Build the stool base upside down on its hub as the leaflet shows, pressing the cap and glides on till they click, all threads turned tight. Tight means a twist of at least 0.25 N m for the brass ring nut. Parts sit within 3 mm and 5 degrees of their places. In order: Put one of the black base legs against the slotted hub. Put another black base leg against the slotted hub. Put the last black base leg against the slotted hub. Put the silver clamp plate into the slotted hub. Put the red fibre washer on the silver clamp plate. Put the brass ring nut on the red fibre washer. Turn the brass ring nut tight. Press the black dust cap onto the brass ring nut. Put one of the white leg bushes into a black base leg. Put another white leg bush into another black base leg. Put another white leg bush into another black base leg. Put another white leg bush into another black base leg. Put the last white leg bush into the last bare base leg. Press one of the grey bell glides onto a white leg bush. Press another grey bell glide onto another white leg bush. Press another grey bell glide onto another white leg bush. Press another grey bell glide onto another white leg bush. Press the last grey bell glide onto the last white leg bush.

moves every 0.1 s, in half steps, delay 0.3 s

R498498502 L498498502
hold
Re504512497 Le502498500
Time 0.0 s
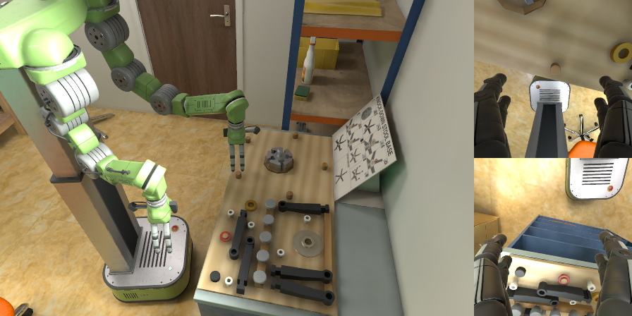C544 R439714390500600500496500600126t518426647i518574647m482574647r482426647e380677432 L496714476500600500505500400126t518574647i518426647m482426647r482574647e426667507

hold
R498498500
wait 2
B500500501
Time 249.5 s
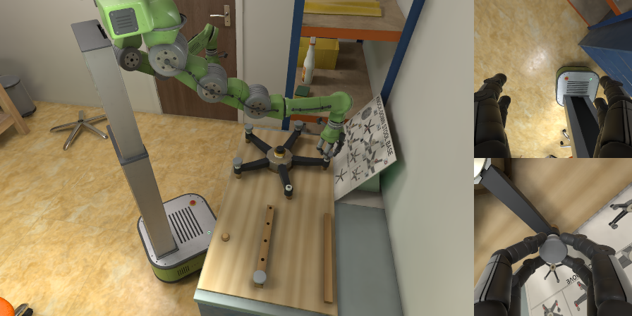C544 R591722486501600500581499558016t519485646i518517646m482519646r482483646e514654482 L463713624500600500548500412126t518574647i518426647m482426647r482574647e407668574

R488528500t498521490i501468483m501467484r501533483
Rt499523489i500467483m500467483r500534482
R490526500
Rt499523488i500467482
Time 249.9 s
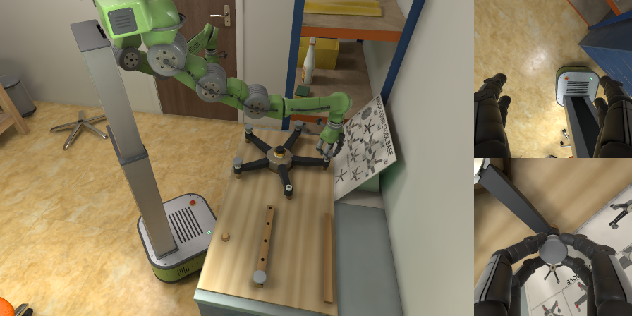C544 R591723486502600500581499558016t519485646i518517645m482518645r482483646e514654482 L463713624500600500548500412126t518574647i518426647m482426647r482574647e407668574

hold
R490522500
R494510499t499523488i500466482m500466482r500535481
R496498501t499524488i500465481m500465481r500536480
R496498499
R495498495
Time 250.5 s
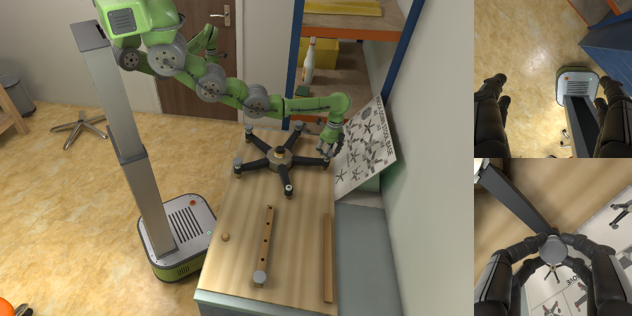C544 R591723486502600500581499558015t519486645i518517645m482518645r482483646e514654482 L463713624500600500548500412126t518574647i518426647m482426647r482574647e407668575

R493498493
R493498493m500466482r500535481
Rt499517492i500474488m500474488r500527487
Rt499516493i500476489m500476490r500525489
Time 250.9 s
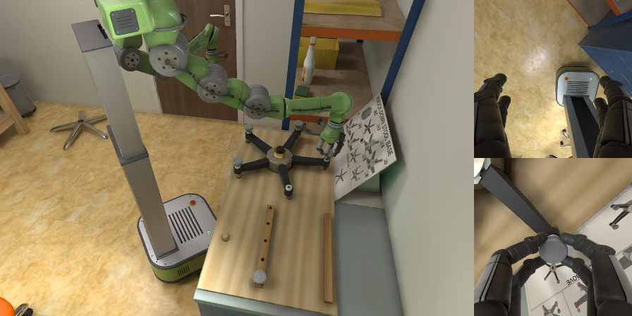C544 R591723485500600500581500558015t520486645i518517645m482518645r482483646e513655482 L464713624500600500548500412126t518574647i518426647m482426647r482574647e407668574

hold
Ri500475489r500526488
Rt499512495i500482493m500482493r500519492
Rt500504499i500495499m500495499r500506499
R498496498t500499500i500501500m500501500r500499500
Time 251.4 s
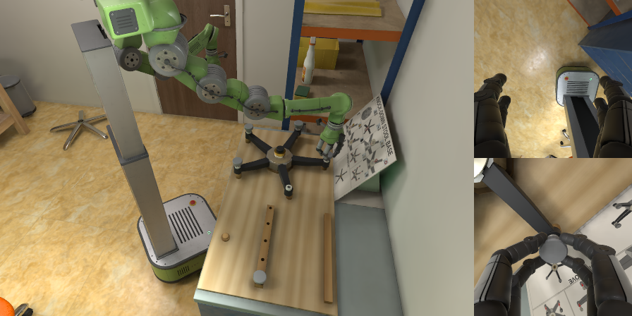C544 R591723484500600500581500558016t520485646i518517646m482518646r482483646e513655481 L464713624500600500548500412126t518574647i518426647m482426647r482574647e407668574

R498498498t500499500i500501500m500501500r500499500
R498500500t500498499i500501499m500501499r500499499
Rt500498500i500502500m500502500r500498500
R496492499t499493500i500506500m500506500r500494500
R493468495t499485500i500514500m500514500r500487500
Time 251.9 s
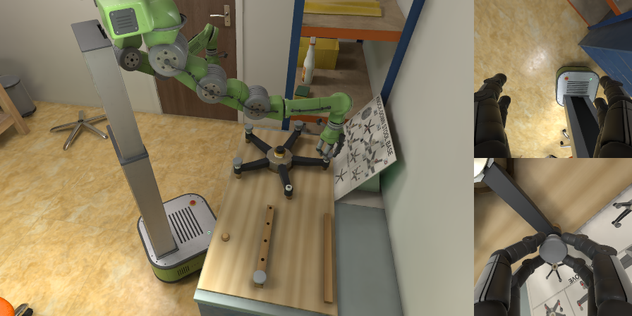C544 R591723484500600500581500558021t520483646i518520646m482520646r482480646e513655481 L464713624500600500548500412126t518574647i518426647m482426647r482574647e407668574

R487448484t499481500i500518500m500518500r500483500
R465456447t499487500i500512500m500512500r500488500
R443472412m500505500
R433488395500500502500
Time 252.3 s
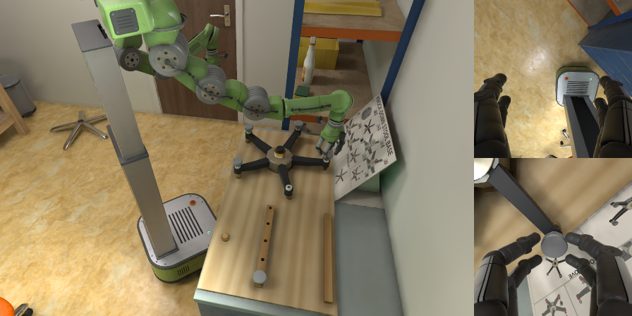C544 R590717483501600500581500558047t519469646i518532646m482532646r482469647e512656481 L464713624500600500548500412126t518574647i518426647m482426647r482574647e407668574

R432496389
R431500387
R431500387
R432500389
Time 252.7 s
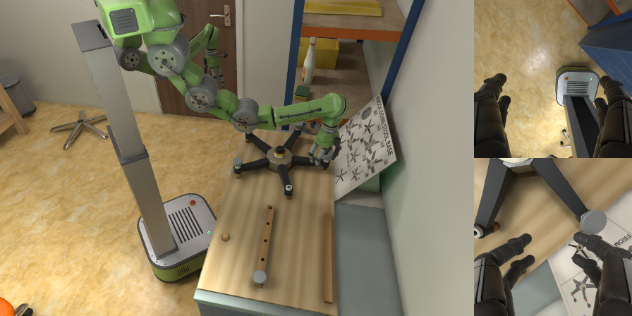C544 R577713462501600500581499558058t518463646i518537646m482537646r482463646e501665471 L463713624500600500548500412126t518574647i518426647m482426647r482574647e407668574

R432500389
R432500389
R431500387
R431498387
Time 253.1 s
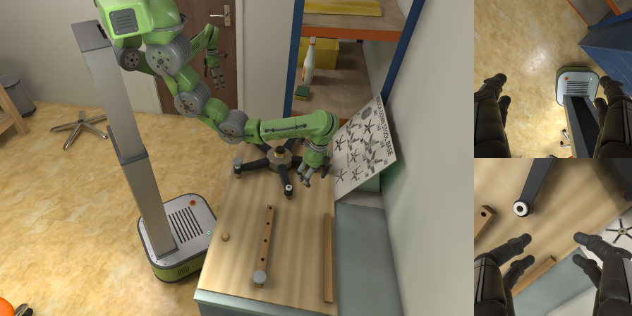C544 R563713438501600500581499558058t518463646i518537646m482537646r482463646e491669462 L464713624500600500548500412126t518574647i518426647m482426647r482574647e407668574

R432498389
R432500391
R432498391
R432496389
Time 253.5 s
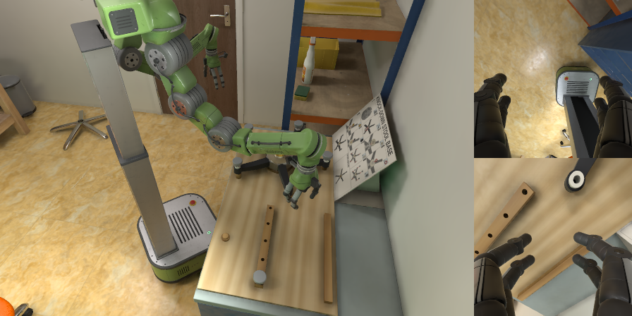C544 R548713414501600501581499558058t518463646i518537646m482537646r482463646e485670453 L464713624500600500548500412126t518574647i518426647m482426647r482574647e407668574

R432498391
R434498391
R432500391
R434504393
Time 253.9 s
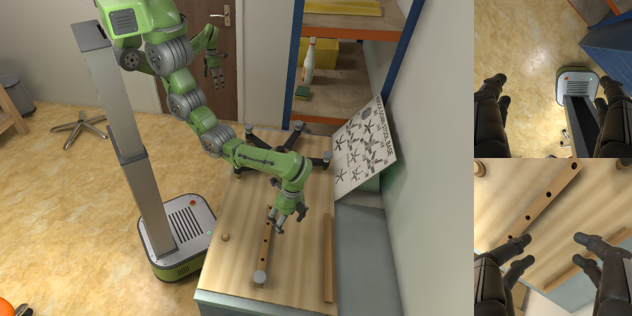C544 R534713390500600501581499558058t518463646i518537646m482537646r482463646e480668443 L464713624500600500548500412126t518574647i518426647m482426647r482574647e407668574

R437514399
R448532417
R460548440498500500500
R479548467
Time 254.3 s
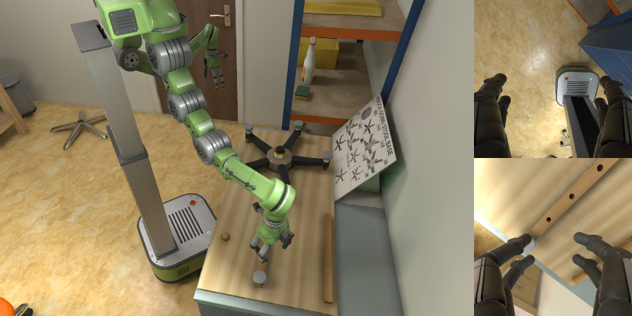C544 R519715366500600501581499558058t518463646i518537646m482537646r482463646e477662430 L464713624500600500548500412126t518574647i518426647m482426647r482574647e407668575

R492536489
R498518500
hold
hold
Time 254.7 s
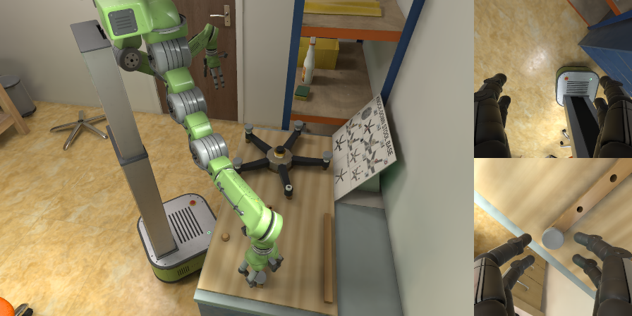C544 R514725357500600501581500558058t518463646i518537646m482537646r482463646e476660424 L463713624500600500548500412126t518574647i518426647m482426647r482574647e407668575

hold
R498514502t500503500i500497500m500497500r500503500
R499528504498500498500t500508500i500491500m500491500r500509500
R499528504t500511500i500488500m500488500r500512500
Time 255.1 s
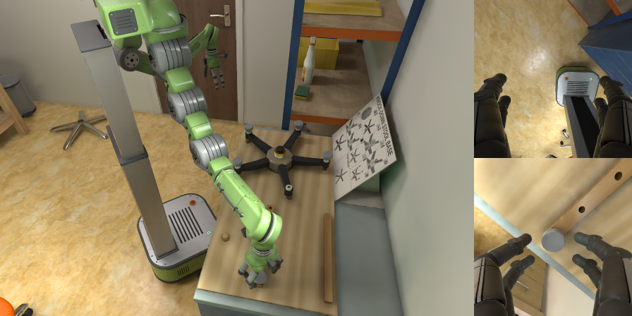C544 R514726358500600500581500558058t518463646i518537646m482537646r482463646e476661424 L464713624500600500548500412126t518574647i518426647m482426647r482574647e407668575

R498522502t500511500i500488500m500489500r500512500
R498512500t500511500i500489500m500489500r500512500
R496508503t500511500i500489500m500489500r500511500
Rt500502500i500496499m500496499r500505499
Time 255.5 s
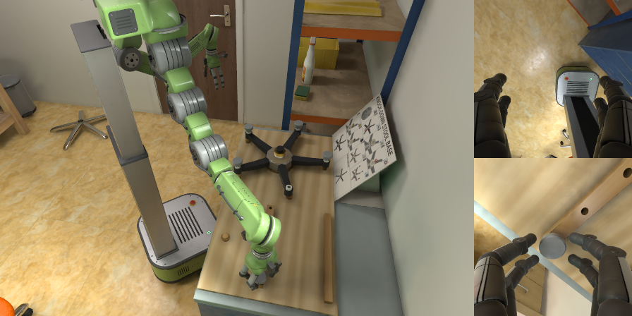C544 R514731358500600499581500558037t518473646i518527646m482527646r482474647e476662425 L464713624500600500548500412126t518574647i518426647m482426647r482574647e407668575

Rt500511496i500482493m500483494r500518493
Rt500522489i500467483m500469484r500532483
Rt500525488i500464481m500466482r500535480
Rt500521490i500469485m500474487r500529485
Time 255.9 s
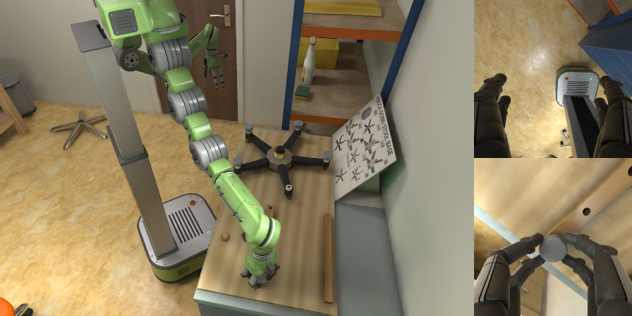C544 R514733358500600499581500558024t518480646i518520646m482519646r482481646e475662425 L463713624500600500548500412126t518574647i518426647m482426647r482574647e407668575

Rt499520491m500475488r500527487
Rm500479490r500524489
hold
R496492501
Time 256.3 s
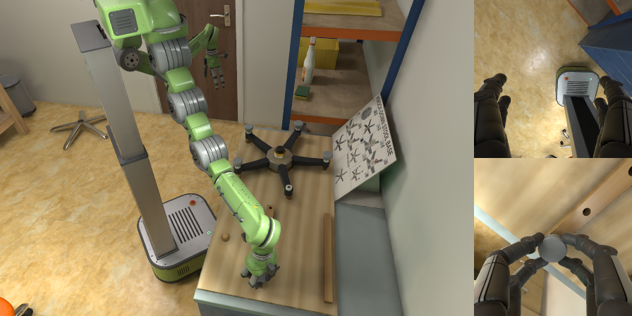C544 R514733358500600499581500558022t520481645i518519645m482514644r482485644e475662425 L464713624500600500548500412126t518574647i518426647m482426647r482574647e407668575

R498472500
R499448504
R505422521t498522490i500466483m500476489r500527487
R513408544t498525487i500463479m501472485r501531483
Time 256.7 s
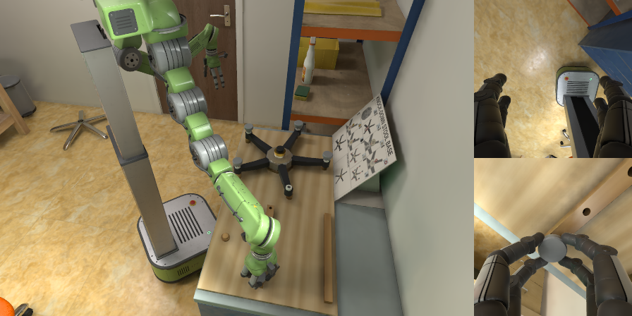C544 R514730358500600499581500558022t520481645i518519645m482514644r482485644e475662425 L464713624500600500548500412126t518574647i518426647m482426647r482574647e407668575

R523416571t498528485i501459475m501468482r501534480
R531438594502500502500t498530483i501457473m501467480r501536478
R538462609t498529484i501458474r501535479
R540478613i501458474m501467481r501535479
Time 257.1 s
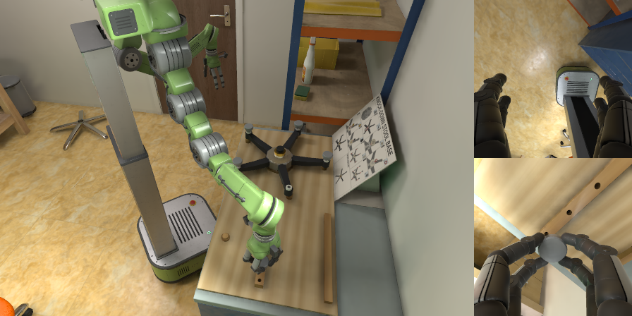C544 R517713367501600498581500558021t520482645i518519645m482514644r482486644e475664431 L463713624500600500548500412126t518574647i518426647m482426647r482574647e407668575

R541490615
R541498617
R541500617
R541500617
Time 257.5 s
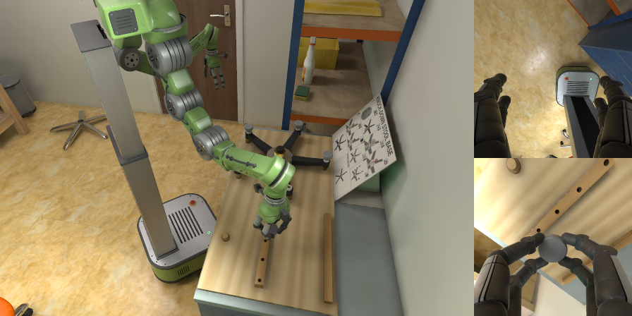C544 R526707390500600498581501558021t520482645i518519645m482514644r482486644e476668445 L464713624500600500548500412126t518574647i518426647m482426647r482574647e407668575

R539500619
R539500617
R541498615
R538500611
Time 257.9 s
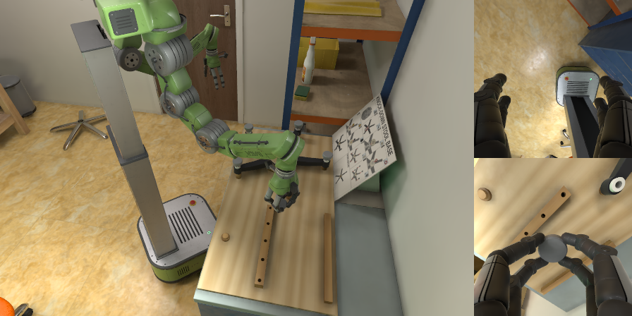C544 R536708415500600499581501558021t520482645i518519645m482514644r482486644e476671457 L464713624500600500548500412126t518574647i518426647m482426647r482574647e407668574

R532510598i501458473m501467481r501535479
R525520579i501458473m501467481r501534479
R515526546i501458473m501467481r501534479
R505528519t498526486i501461477m501471484r501531483
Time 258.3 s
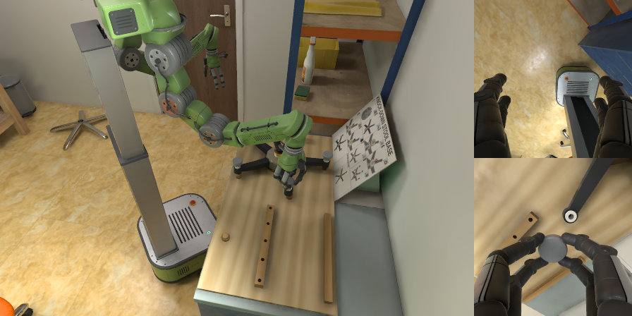C544 R545708439500600499581501558021t520482645i518519645m482514644r482486644e478673466 L464713624500600500548500412126t518574647i518426647m482426647r482574647e407668574

R499518506t498525487i501462478m502472486r502530484
Rt498520491i502469484m502479491r502523490
R498498498502500500500t498521490i502468484m502479491r502523490
Ri502467483m502479490r502523489
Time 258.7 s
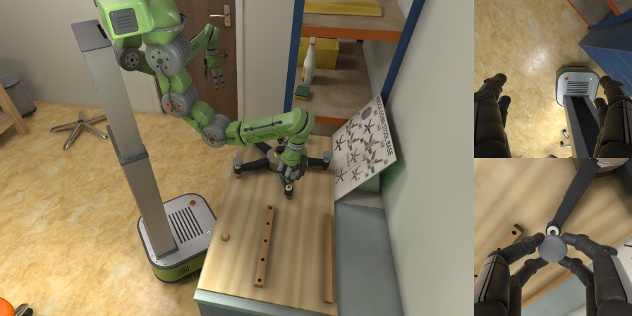C544 R547714445500600499581501558021t520482645i518519645m482514644r482486644e478677468 L464713624500600500548500412126t518574647i518426647m482426647r482574647e407668574

R498498500i502467483m502478490r502523489
Ri502467483m502478490r502523489
R496502503i502467483m502478490r502523489
R494506503500500498500i502467483m502479490r502523489
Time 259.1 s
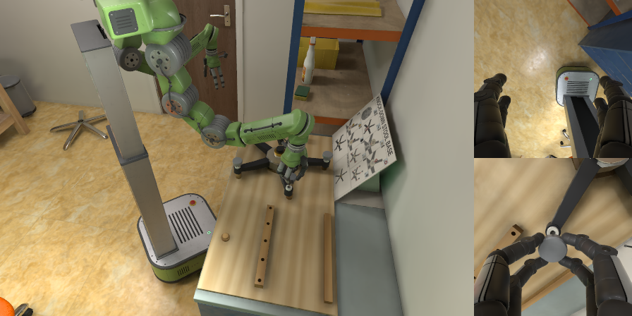C544 R547714445500600500581500558022t519481645i518519645m482515644r482486645e478677468 L464713624500600500548500412126t518574647i518426647m482426647r482574647e407668574

R494508503i502467483m502479490r502523489
R496510503i502467483m502479490r502523489
R496510501i502467483m502479490r502523489
R498508500i502467483m502479490r502523489
R498508500i502467483m502479490r502523489
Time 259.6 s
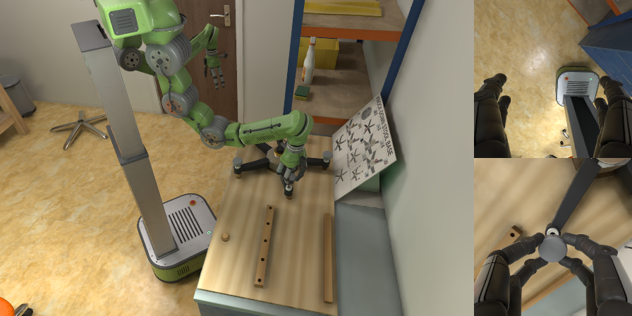C544 R547716446500600500581500558022t519481645i518519645m482515644r482486645e477678468 L464713624500600500548500412126t518574647i518426647m482426647r482574647e407668574

R498510500i502467483m502479490r502523489
R496510501i502467483m502479491r502523490
R498508500i502467483m503479491r502523490
R498510500i502467483m503479491r503523490
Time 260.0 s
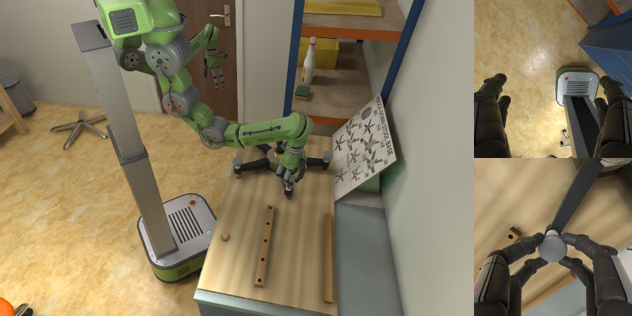C544 R547718446500600500581500558022t519481645i518519645m482515644r482486645e476679468 L464713624500600500548500412126t518574647i518426647m482426647r482574647e407668574

R496510499i502467482m503479490r503523489
R498508500i502467483m503479490r503523489
R498510500i503467482m503479490r503523489
R496510501i503467482m503479490r503523489
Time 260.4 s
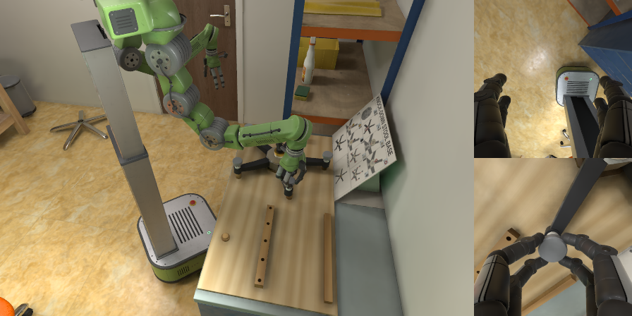C544 R547721446500600500581500558022t519481645i518519645m482515645r482485645e476680469 L464713624500600500548500412126t518574647i518426647m482426647r482574647e407668574

R494508501i503467482m503479490r503523489
R494514501t498524487i503463479m503474487r503527486
R494518501t498527485i502460475m503471484r503531483
R492522501t498530483i502457473m503467481r503534480
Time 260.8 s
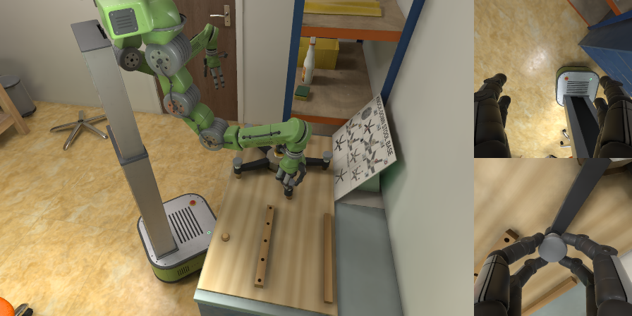C544 R547723446501600500581500558022t519481645i518519645m482515644r482486645e476681469 L463713624500600500548500412126t518574647i518426647m482426647r482574647e407668574

R492526501t498529484i502457473m503467481r503534480
R492528501t499528485i500459475m500465477r500537476
Rt499528486
R502502498500500500500
